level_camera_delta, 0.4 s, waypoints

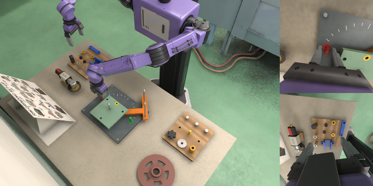R -421 944 1059, 0 100 0, 45 0 89, 94. L -266 1096 745, 0 100 0, 75 0 -66, 32. Base. Camera 1965, -3 82 57, 100 4 0

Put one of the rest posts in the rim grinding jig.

R500500500 L517421494500500500500 B500500500
